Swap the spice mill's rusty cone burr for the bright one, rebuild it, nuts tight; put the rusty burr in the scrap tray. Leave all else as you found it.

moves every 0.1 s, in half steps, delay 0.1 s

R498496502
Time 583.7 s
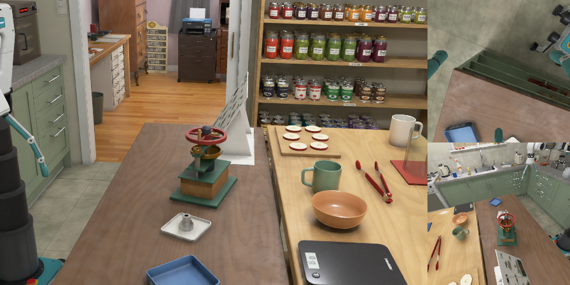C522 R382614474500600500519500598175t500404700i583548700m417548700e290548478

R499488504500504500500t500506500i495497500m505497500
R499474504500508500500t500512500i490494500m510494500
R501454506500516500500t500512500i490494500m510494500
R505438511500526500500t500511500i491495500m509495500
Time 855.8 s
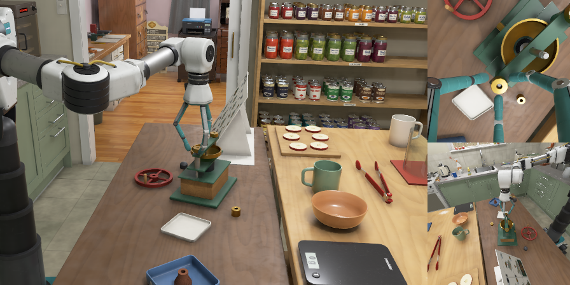C522 R489631569500600500599500512037t500475699i522513699m478512699e426568502

R496498501500354500500
R496496501500354500500
R497498503500352500500
R498496502500352500500e502486498
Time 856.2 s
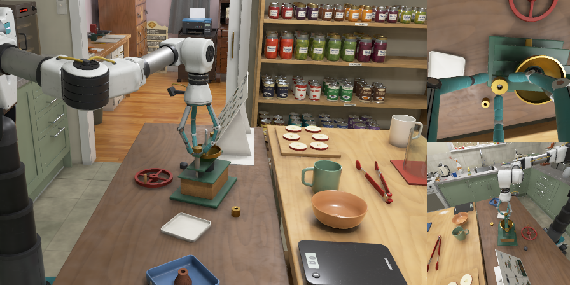C522 R488631568500600500555500583037t500475699i522513699m478512699e426566501

R498498502500352500500
R498498502500352500500
R497498503500352500500
R498496502500352498500e502484498
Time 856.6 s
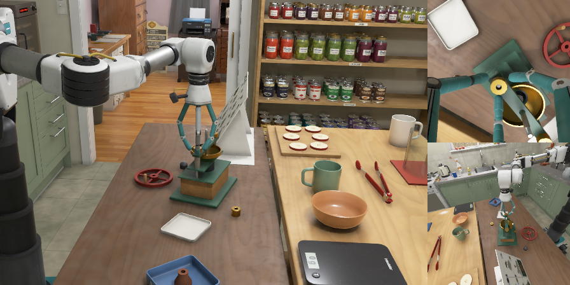C522 R488632569500600500473500596037t500475699i522513699m478512699e427564501

R497496503500354498500
R496496501500354500500
R496498501500352500500
R498498500500352500500t500504500i496498500m503498500
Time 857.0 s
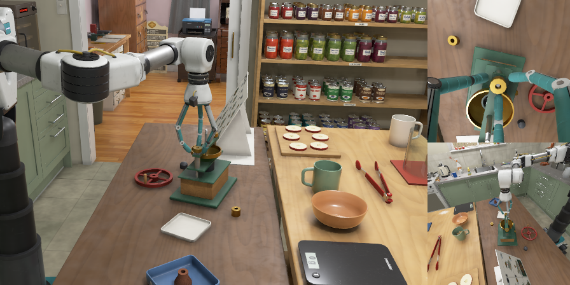C522 R488631569500600500409500542037t500475699i522513699m478512699e427562500

R498498502500352500500e500490498
R497498503500352500500t500504500i496498500m503498500
R498496502500352500500t500504500i496498500m503499500
R497498503500380500500i497498500m503499500
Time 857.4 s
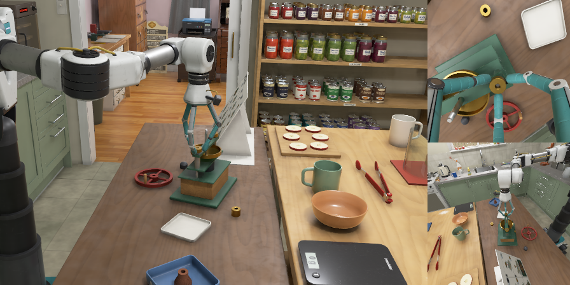C522 R488631568500600500409500458027t500480699i517510699m482510699e427560500

R497498503500428500500t500499500i500499500m499501500
R497498503500496498500t500504499i495497498m505497499
R497498503500564498500t500510497i488492495m512493496e500500498
R498498500500612500500t500509497i490494496m510494497
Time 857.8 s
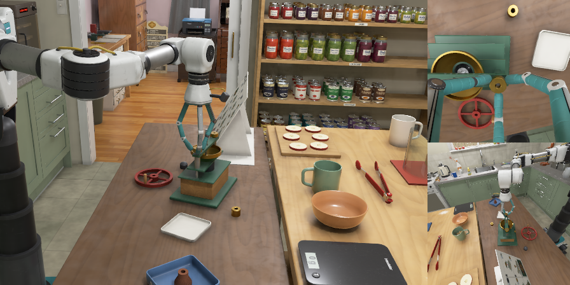C522 R488632569500600500418500443022t500482699i515508699m485509698e427560500

R498498500500638500500t500509497i488493496m509493497
R498498500500646500500t500509497i487493495m510493496
R498496500500648500500e500508502
R498496500500648500500t500511497i486492495m513491495
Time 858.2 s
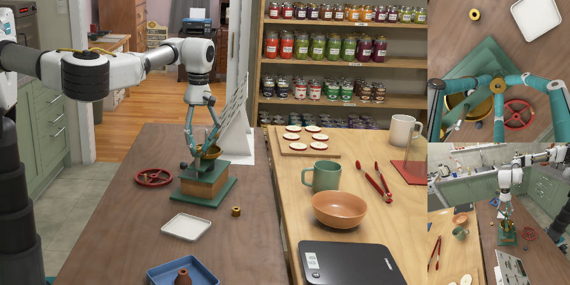C522 R488632569500600500402500521022t500482698i514509698m486509698e427562500

R498496500500648500500t500513496i484490494m515490494
R498498500500648500500t500514495i482489493m517489493
R496498501498648500500m517488493e501508504
R496496501498648500500
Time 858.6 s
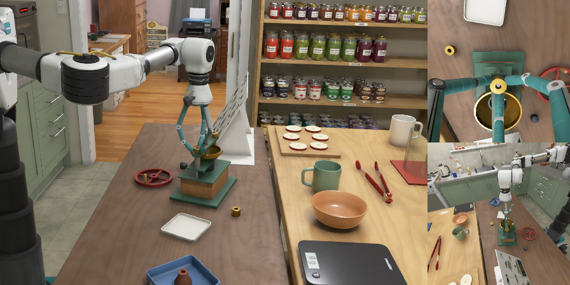C522 R489632569500600500462500593021t500483698i513509698m486509698e426563500

R496496501498648500500t500513496i483488493
R496496501500648500500
R496496501500646500500e498510500
R496496499500646500500
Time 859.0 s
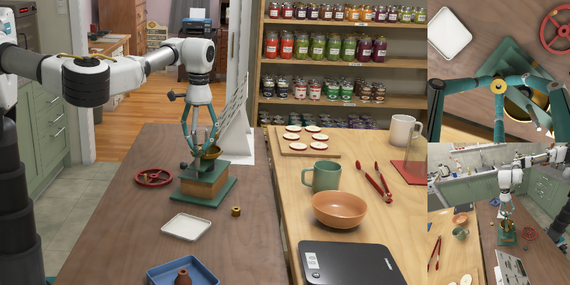C522 R489632569500600500536500593021t500483698i514509698m486509698e426565501

R496496501500648500500
R496498501500648500500
R496496501500648500500e501512506
R496496501500648500500
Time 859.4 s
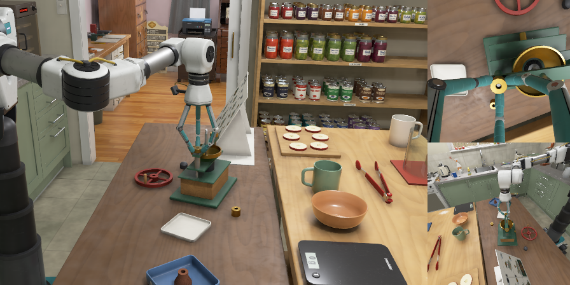C522 R489632569500600500597500523021t500483698i514509699m486510698e426567501

R496496501500648500500
R494498501500648500500e498514502
R494498501500648500500
R496496501500648500500i481488492m515487493
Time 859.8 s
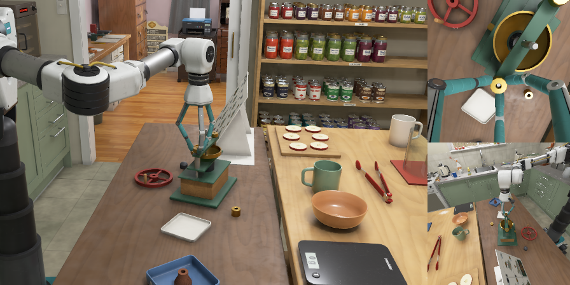C522 R489632569500600500587500450021t500483698i514509699m487510698e426570501

R496496501500648500500
R497496503500646500500e500516508
R497496503500646500500
R497496503500622500500t500507498i491494497m508494497
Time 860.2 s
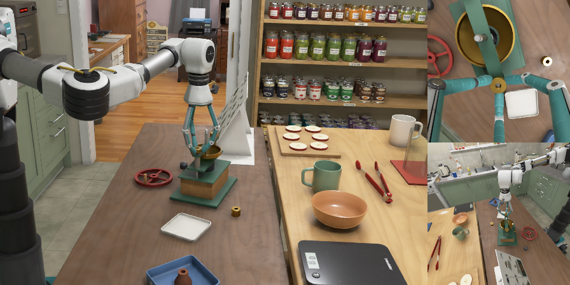C522 R489632568500600500519500402021t500482698i514508698m486509698e425573503

R497496503500580500500t500501500i501500500m501500500
R497496503500540500500t500499500i501501500m499501500
Rt500499500i501501500m499501500
Rt500498500i501501500m498500500
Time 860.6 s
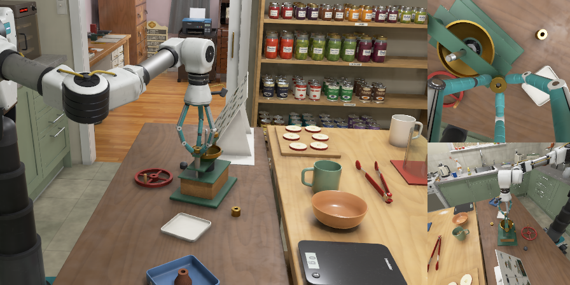C522 R488632568500600500483500401025t500480699i516509699m485511699e425574503

Rt500498500i502501500m498501500
Rt500497500i503502500m497501500
Ri503502500m496502500
R497498503500492500500t500498500i503502500m496501500
R497498503500450500500t500498500e501488496
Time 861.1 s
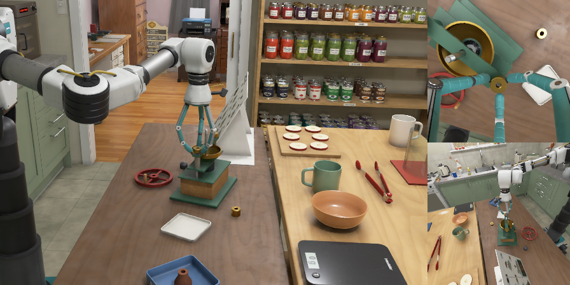C522 R488632568500600500483500401033t500477699i520511699m481512699e425574503

R498498502500404500500m498500501
R498498500500370500500
R498498500500358500500t500499501
R498498500500354500500e503480493
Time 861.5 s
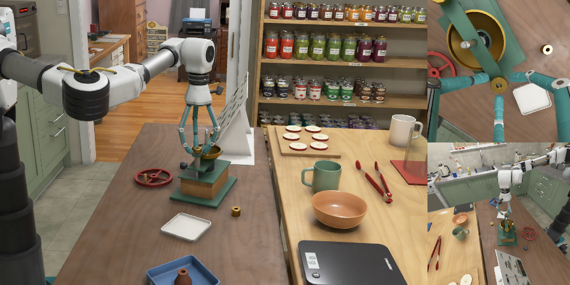C522 R488632569500600500536500407037t500475699i521512699m478513700e426572502

R497498503500352500500
R497496503500352500500
R497496503500352500500
R498496500500352500500e501484496
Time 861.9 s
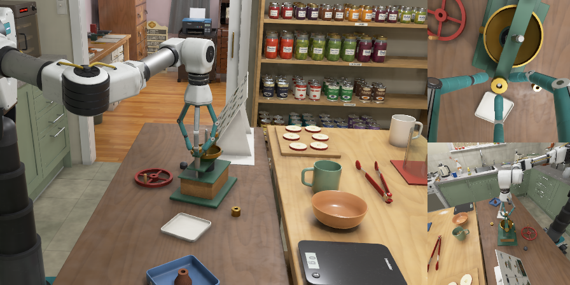C522 R488632569500600500597500477037t500474700i521512699m478513700e426569502

R498498502500352500500
R498498502500352500500
R497498503500352500500
R498498500500350500500e501484496
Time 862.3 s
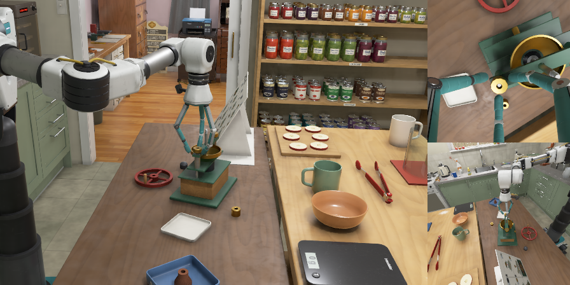C522 R488632569500600500586500550037t500474700i521512699m478513700e426567501

R498496500500350500500
R498496502500352500500
R497498503500352500500
R497498503500352500500e502486498
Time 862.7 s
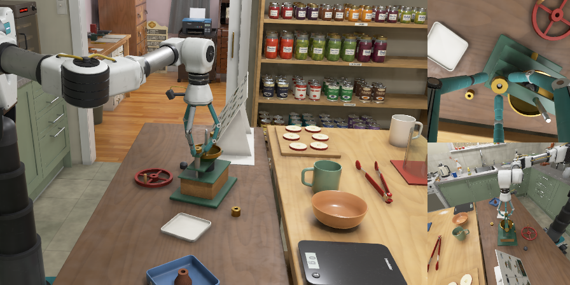C522 R489632568500600500517500598037t500474700i521512699m478513700e426564501

R497496503500350500500
R498496502500352500500
R498498502500352500500
R498498502500352500500
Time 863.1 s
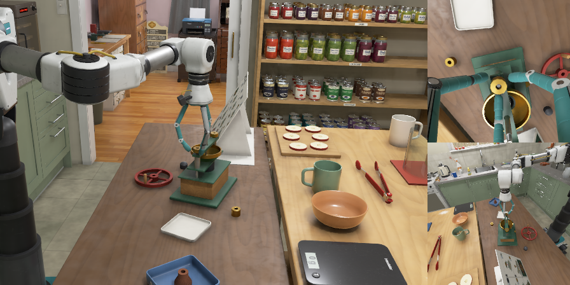C522 R489632569500600500428500570037t500474700i521512699m478513700e427562501

R497498503500350500500t500504500i498499501m503498500e500492498
R497498503500350500500t500506500i497498501m505497500
R497498503500352498500t500506500i496498500
R498496502500352498500t500505500i495497500m504498500e499490496
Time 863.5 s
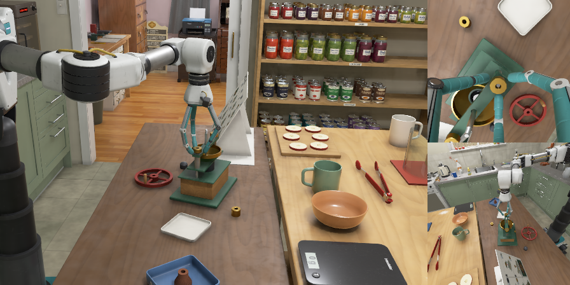C522 R488632569500600500401500490028t500480700i519511700m483510700e427561501

R498496500500360500500t500505498i494496498m506497498
R496496501500402500500t500510496i488493495m512493495
R496498501500458500500t500515494i482489492m520490492
R496498501500532500500t500516495i481489492m521491492
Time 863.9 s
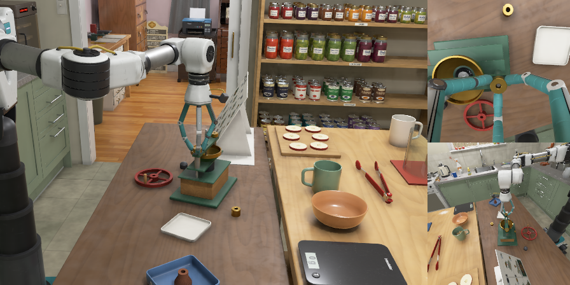C522 R489632569500600500425500434022t500483699i515509698m484507699e427560500

R496496501500592500500t500510497i488493495m514495495e500504500
R498496500500628500500t500511497i486492495m515494495
R498496500500644500500t500513496i484492494m516492494
R498496500500648500500t500514496i481490493m518491493e498506498
